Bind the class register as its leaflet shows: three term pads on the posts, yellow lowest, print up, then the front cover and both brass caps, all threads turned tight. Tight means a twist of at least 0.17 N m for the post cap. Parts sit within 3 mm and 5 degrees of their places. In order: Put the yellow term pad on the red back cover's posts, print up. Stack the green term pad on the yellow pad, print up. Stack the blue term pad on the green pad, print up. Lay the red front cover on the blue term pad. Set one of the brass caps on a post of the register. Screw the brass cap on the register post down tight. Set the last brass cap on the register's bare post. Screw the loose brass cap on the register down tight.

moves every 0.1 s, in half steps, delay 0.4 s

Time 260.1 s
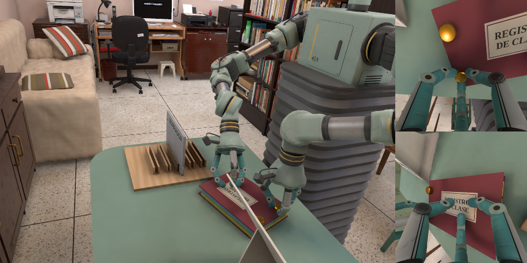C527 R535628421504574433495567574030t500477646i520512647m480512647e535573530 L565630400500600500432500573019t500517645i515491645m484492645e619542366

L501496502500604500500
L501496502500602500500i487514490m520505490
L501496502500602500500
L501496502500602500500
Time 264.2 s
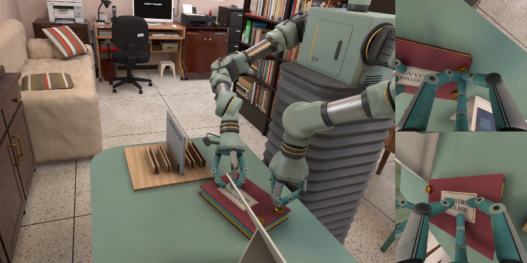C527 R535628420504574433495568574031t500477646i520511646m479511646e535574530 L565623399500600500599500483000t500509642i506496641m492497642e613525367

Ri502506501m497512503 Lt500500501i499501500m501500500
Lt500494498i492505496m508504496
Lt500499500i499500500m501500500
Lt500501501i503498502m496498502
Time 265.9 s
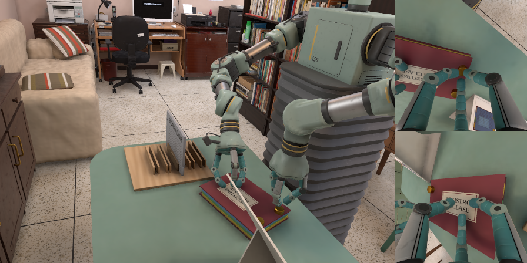C527 R535627420505573432495568573033t500477646i521514647m479514647e535573530 L565623400500600500600500492021t500519646i516491646m484491646e614525367

Rm499505501 L501498504500346500500
Ri499499499m499505501 L501498502500346500500
Ri499499499m499504501 L501498502500346500500
L501496502498346501500
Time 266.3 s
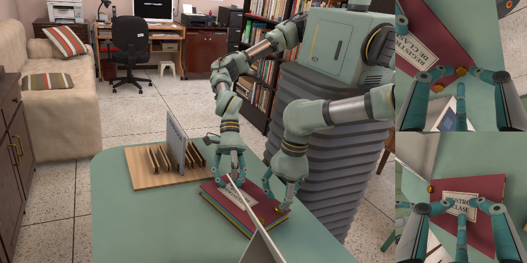C527 R535627420505573432495568573032t500477646i521513647m479514647e535573530 L565623400500600500579500561035t500526646i522487646m478487646e616529366

Rm500504501 L502496501498346501500e510520497
Rm500504501 L502496501498346501500
Rm500503501 L502498501500366500500
L501498504500410500500
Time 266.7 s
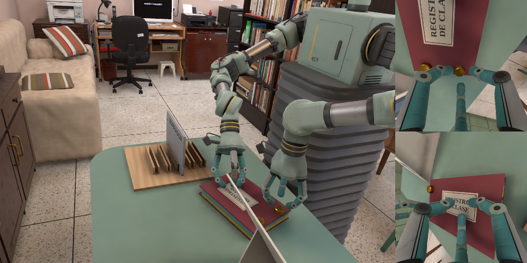C527 R535627420505573432495568573031t500477646i520512646m479513647e535573530 L565623400501600500510500599036t500526646i522487646m478487646e618534365

L501498502500452500500
hold
Rm500503500
hold
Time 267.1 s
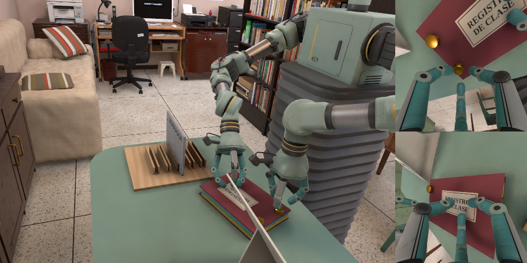C527 R535627420505574432495568573031t500477646i520512646m480513647e535573530 L565623400500600500442500581036t500526646i522487646m478487646e620537365

hold
Rm500502500 L501500502
Rm500502501 L502502499
L501508498
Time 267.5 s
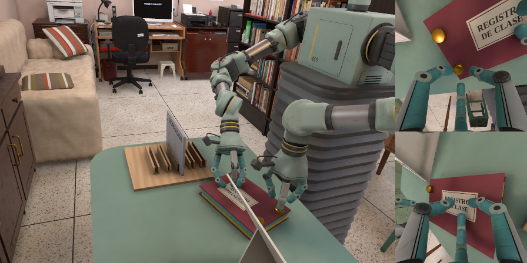C527 R535627420505574432495568573031t500477646i520512646m480512647e535573530 L565623399500600500435500576036t500526646i522487646m478487646e620537365

R501498504 L501512498
L503520495
Rm501502500 L503524495499500502500
L503524497
L502520499
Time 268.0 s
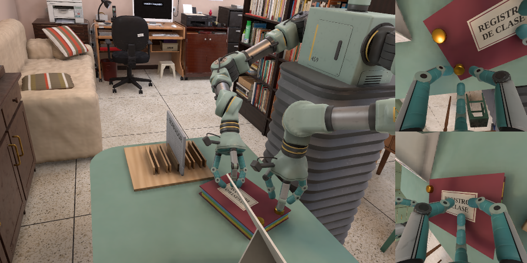C527 R535627420505574433495568573031t500477646i520512646m480512647e535574530 L565624399500600500435500576036t500526646i522487646m478487646e620538365

L501514502
L501510502
hold
hold
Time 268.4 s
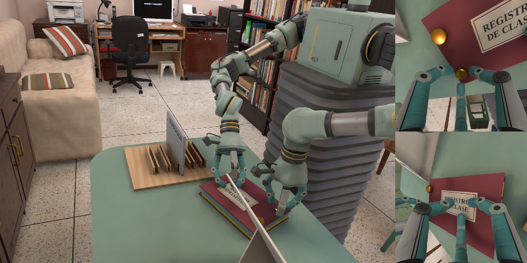C527 R535627420505574433495568574030t500477646i520512646m480512647e535574530 L565628398500600500435500576036t500526646i522487646m478487646e620540365

hold
hold
Lm499500501
Rm500501500
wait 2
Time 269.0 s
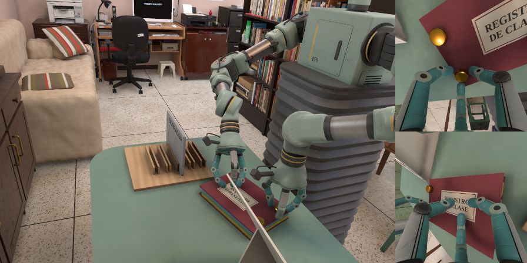C527 R535627421504574433495568574030t500477646i520512646m480512646e535574530 L565629398500600500435500576035t500526646i522487646m478487646e620540365

Lt500492500i493504500m506504500
Lt500489500i490506500m510506500
L501500504500500500500t500489500i490506500
Lt500499499i498501499m503502499
Rm500501501 Lt500494496i492505495m507504495
Lt500488493i485510490m514509491
Lt500485492i482511488m517510489
Lt500487493i483511489
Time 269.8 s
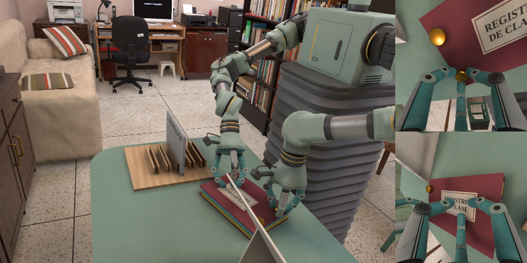C527 R535627421504574433495568574030t500477646i520512646m480512646e535574530 L565629398500600500435500576021t500518647i516490647m484490647e620540365

L502498501500508500500i483510490
L503498503500524500500m516509491
L503498503500546500500
L501498504500566500500
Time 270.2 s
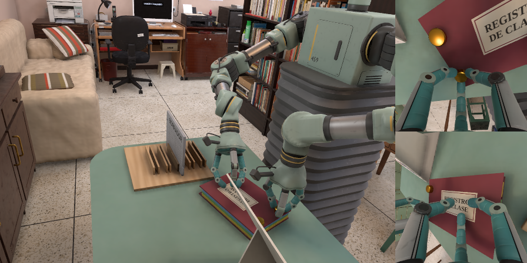C527 R535627421504574433495568574030t500477646i520512646m480511647e535574530 L565630398500600500435500576019t500517645i515492645m485491645e620541365

L501498504500582500500
Rm499501500 L503498503500590500500i486513490m518506491
L503498503500594500500m520504491
L503498503498594501500t500487494i489517491m521502491
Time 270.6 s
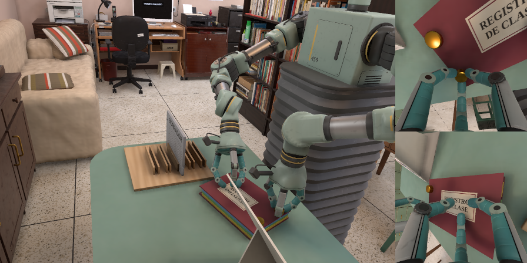C527 R535627421504574433495568574030t500477646i520512646m480511647e535573530 L565630398500600500451500587019t500517645i514490645m483493645e620540365

L503498503498594501500
L501498502498596501500i492521491m520498492e479480506
Rm500502500 L502498501499596498500i493524490
L502498501499596498500i494525490m521495492
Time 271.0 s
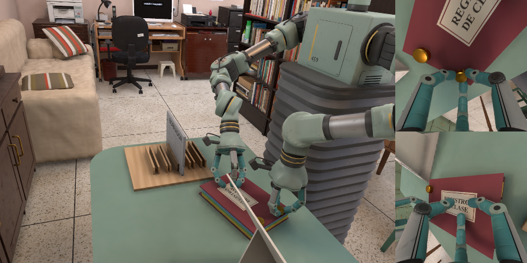C527 R535627420504574433495568574030t500477646i520512646m480511647e535574530 L565630398500600500496500600018t500517645i510486645m483497645e618538365

L501498502500582500500i495527490m520493493
Li495528490m518491494
Rm499501500 L497498505500530500500t499488494m518489494
hold
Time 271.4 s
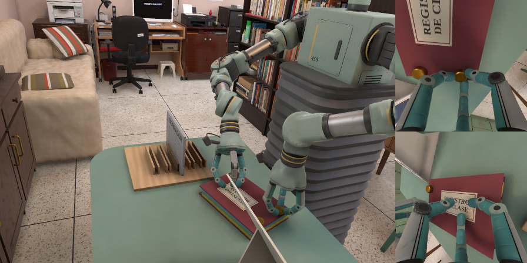C527 R535627420504574433495568574030t500477646i520512646m480512647e535573530 L566630398500600500544500590017t500516645i509484644m485499644e617534366

hold
hold
Rm499500501
Lt500494497i494511495m508501496
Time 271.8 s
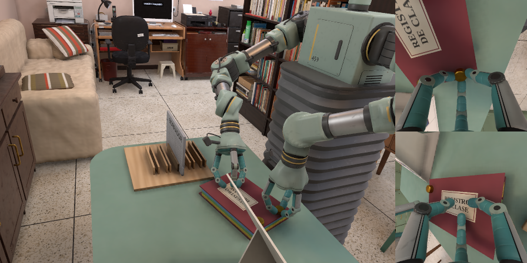C527 R535627420504574433495568574030t500477646i520512646m480512646e535573530 L565630398500600500563500578018t500517645i509484644m486493645e616533366

Lt500499500i499500500m500501500
Lt500502500i501499500m499499500
Lt500503500i504500500m498498500
Lt500504500i505500500m498497500
Lt500510501i511498501m493494500
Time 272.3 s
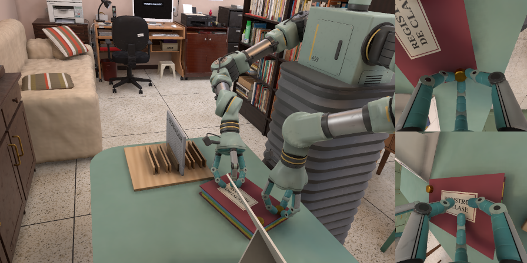C527 R535627420504574433495568574030t500477646i520512646m480512647e535573530 L565630398501600500564500577019t500517645i508483644m485493645e616533366

Lt500516502i517495502m488491501
Lt500518502i519495502
Lt500516501i518497502m493496501
Lt500511501i515500502
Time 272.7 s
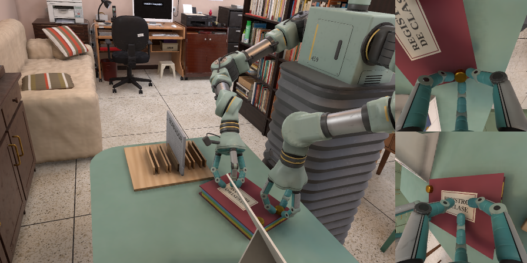C527 R535627421504574433495568574030t500477646i520512646m480511647e535573530 L565630398500600500564500577026t500521645i513482644m482490645e615533366

Lt500502501i509504502
Lt500494499i497507499m506503498
Lt500485497i486511496m514508495
Lt500481494i479513492m520511491
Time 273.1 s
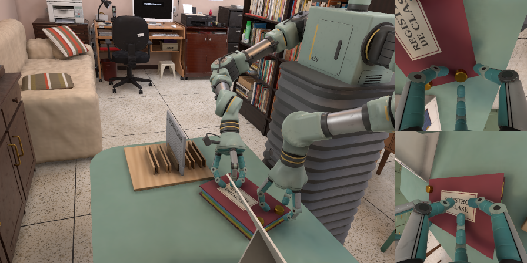C527 R535627421504574433495568574030t500477646i520512646m480511647e535573530 L565629398500600500564500577056t500540646i529479645m471484646e616533366

L501492502t500486496i483509494m515508494
L500484500t500502502i509494504m489493505
R501492502 L501470502i514491506m485490506
R501484504 L501456504i515490506m483489506
